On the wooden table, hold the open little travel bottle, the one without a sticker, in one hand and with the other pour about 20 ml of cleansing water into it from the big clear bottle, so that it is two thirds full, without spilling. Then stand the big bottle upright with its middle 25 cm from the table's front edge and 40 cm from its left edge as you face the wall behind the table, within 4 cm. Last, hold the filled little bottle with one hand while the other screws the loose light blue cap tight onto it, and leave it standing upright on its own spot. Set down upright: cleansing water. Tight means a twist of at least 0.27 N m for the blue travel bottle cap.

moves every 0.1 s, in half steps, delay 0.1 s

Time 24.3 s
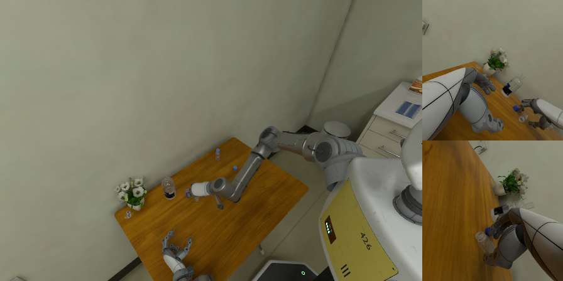C543 R483749413489586550401490497041t514522634i526579635m507579635r489544572e577676442 L468738351527524593596500472065t512490634i526409635m507408635r489457571e521684233

R502516499
R502508499
hold
hold
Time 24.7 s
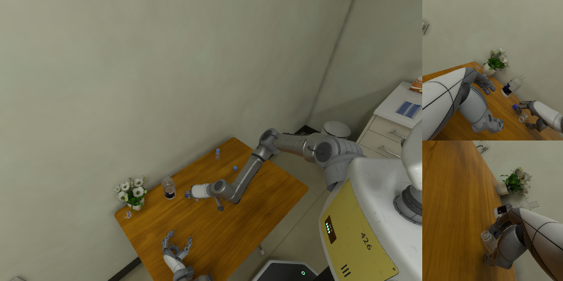C543 R483752413489586550401489496041t514522634i526579635m507579635r489544572e578678441 L468738351527524593596500472065t512490634i526409635m507408635r489457571e521684233

Rt500503500i500497500m500496500
Rt501504500i500496500m500495500
Ri500496500m500495500
Rt501504500i500496500m500495500
Rt501504500i500495500m500495500
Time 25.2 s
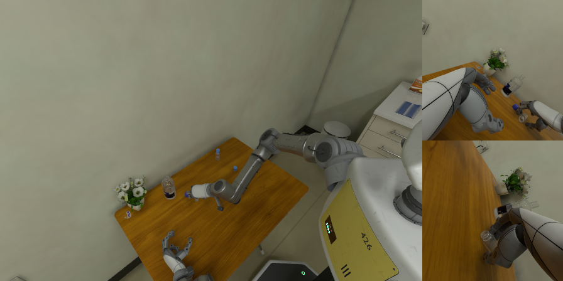C543 R483752413489586550401489496034t514525634i526576635m507574635r489544572e578678441 L468738351527524593596500472065t512490634i526409635m507408635r489457571e520684233

Rm500495500
Rt501504500i500495500m500495500
Ri500494500m500498500
Rt500499500m500500499
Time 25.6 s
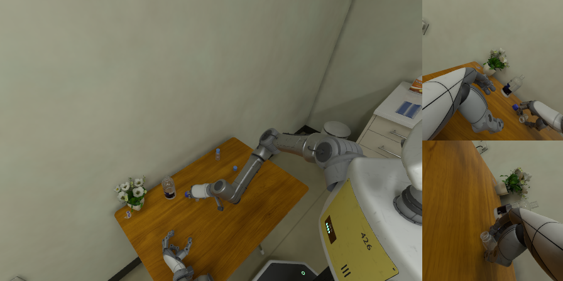C543 R482752413489586550401489496027t515528634i525573636m507569636r489544572e578678441 L468738351527524593596500472065t512490634i526409635m507408635r489457571e520684233

Ri500493499m500500499
Ri500492499
hold
Ri500494500
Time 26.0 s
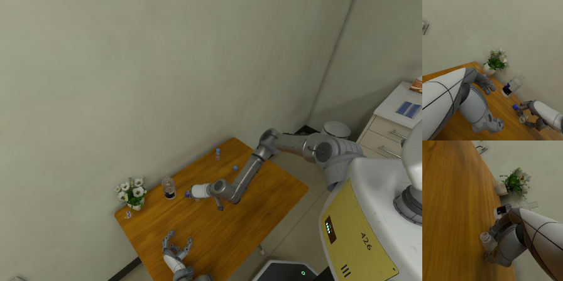C543 R482752413488586550401489496026t515527634i526568636m507570635r489544572e578678441 L468738351527524593596500472065t512490634i526409635m507408635r489457571e520684233

hold
Rt501507499i500496498m500498499r500500499
Rt501513497i499493497m500495498r500500497
Rt501517496i499491497m500493498
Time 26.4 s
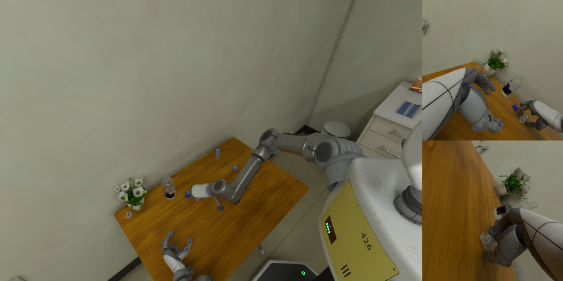C543 R482752413488586550401489496024t515528634i526567636m507569635r489544571e578678441 L468738351527524593596500472065t512490634i526409635m507408635r489457571e520684233

Rt501515496i499490497m500493498r500500497
R504494499t501514497r500500497
R504478499t501514497r500500497
R502452496497502500500t501512497i498492497r500500497
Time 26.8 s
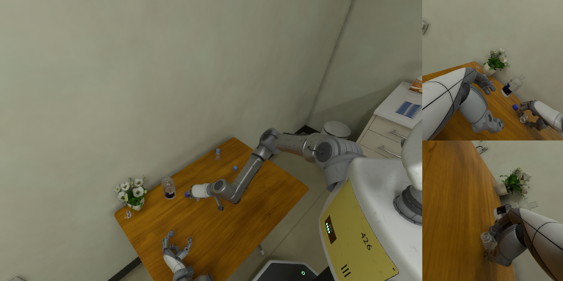C543 R483751413489586549401489497022t515529634i526566636m507568635r489544567e578678441 L468738351527524593596500472065t512490634i526409635m507408635r489457571e520684233

R499430490491504502500t500510497i498494498m499496498r500501497e493466519
R498432483484508506500t501511497r500501497
R496452477477510510500t501513497i499493498m500495498r500501497
R496472474471514512500t501514497i499492498r500501497
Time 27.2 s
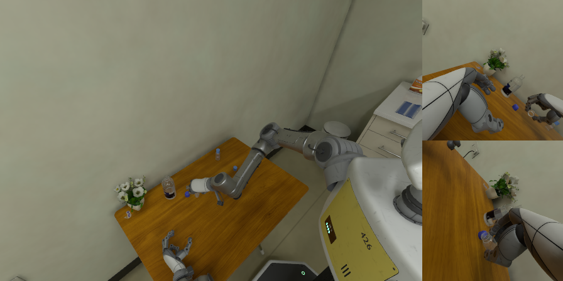C543 R482740411488589544401487500022t515528634i526566635m506568634r489544563e578673444 L468738351527524593596500472065t512490634i526409635m507408635r489457571e520684233

R495482473468514512500t501511498i499494498m500496499
R496486471468514512500t500511498r500501499
R496490471469514514500t500511498r500501499
R498494470469514514500t501511497e516520491
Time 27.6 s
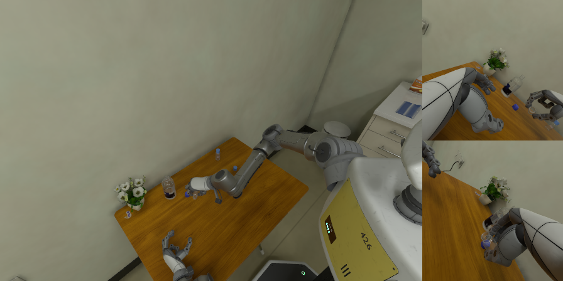C543 R481735404483596522403479516022t515529634i526566635m507568635r489546561e582675444 L468738351527524593596500472065t512490634i526409635m507408635r489457571e520684233

R499494472469514514500t501511497
R498494470469512514500t500511497
R498496470469512514500t500511497
R498496473469514514500t500511497
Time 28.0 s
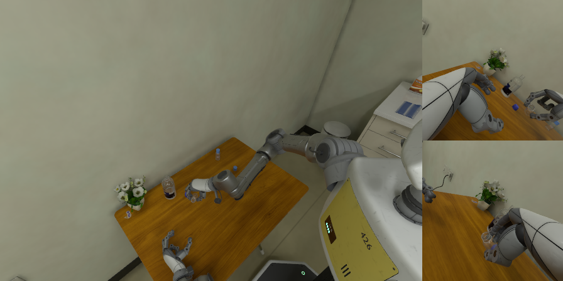C543 R480735397475597501408476531022t515529634i526566635m507568635r489546560e586680442 L468738351527524593596500472065t512490634i526409635m507408635r489457571e520684233

R499496472468514512500t500511497
R498496470468514512500t500511498
R496496471469514514500t500511498
R498496470469514514500t500511498m500495498e523538469
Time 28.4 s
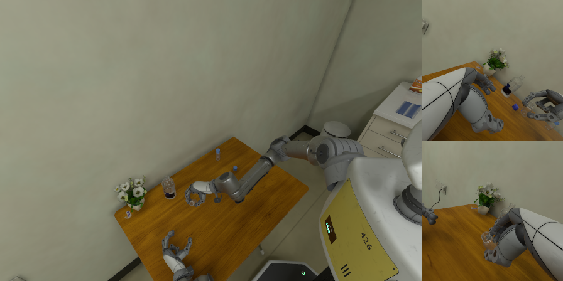C543 R478734391467593484413477544022t515529634i526566635m507568635r489546560e591687437 L468738351527524593596500472065t512490634i526409635m507408635r489457571e520684233

R498496470469514514500t500511497e524538466
R498498470469514514500t500511497e525542459
R498498470469514514500t500511497e527544452
R499498469468514515500t500512497e526544448
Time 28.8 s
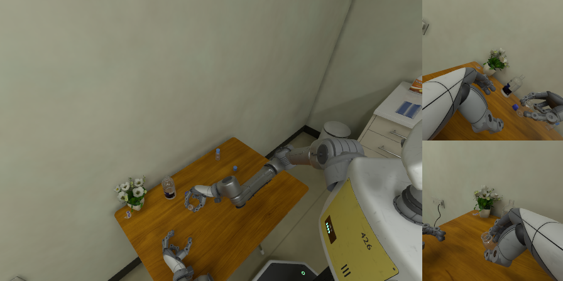C543 R477733384455582465422482559022t515529634i526566635m507568635r489546560e597695430 L468738351527524593596500472065t512490634i526409635m507408635r489457571e520684233

R499498469468514515500t500511498
R498500470469514514500t500512497i499493498
R496502469469514514500t500512497i499494498
R498508467469514514500t500511498i499494499
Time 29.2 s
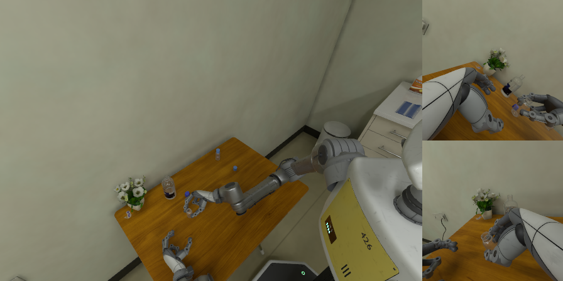C543 R476733377443567453430490570022t515529634i526566635m507568635r489546560e603705418 L468738351527524593596500472065t512490634i526409635m507408635r489457571e520684233

R498514467469514514500t500512497
R499528474475510511500t500512497
R500544484485506508500t500513497i499493498m499494498e513526433
R501550492493504504500t500511497m499495498e509520447
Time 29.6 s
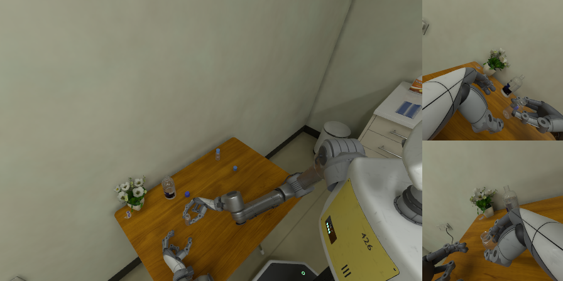C543 R474737371434552446436499577022t515529634i526566636m507568635r489546560e608713401 L468738351527524593596500472065t512490634i526409635m507408635r489457571e520684233

R502542496t500513497m500494498e503514460
R503528497t500511497m500495498e500508473
R503518497t500511498i499494498e498504483
R503510500t500511498
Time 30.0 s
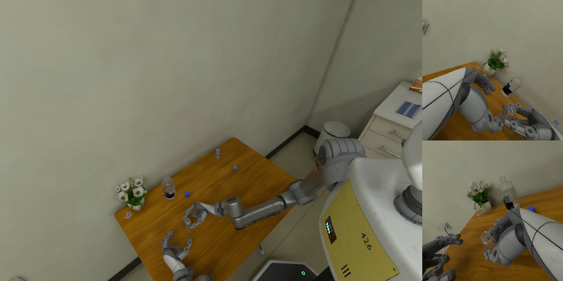C543 R474745370433550446437500578022t515529634i526566636m507568635r489546560e610716392 L468738351527524593596500472065t512490634i526409635m507408635r489457571e520684233

Rt500511498
Rt500512497
Rt500514497i498493498
Rt500515496i498492497m500494498
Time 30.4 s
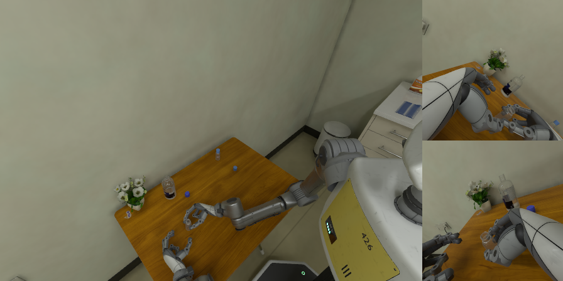C543 R475746370433550446437500578022t515529634i526566636m507568635r489546560e610717391 L468738350527524593596500472065t512490634i526409635m507408635r489457571e520684233

Rt500508499i499496499m500497499
Rt500499500i501500500m500499500
R503500500m500501500
R504500502t500499500i500501500
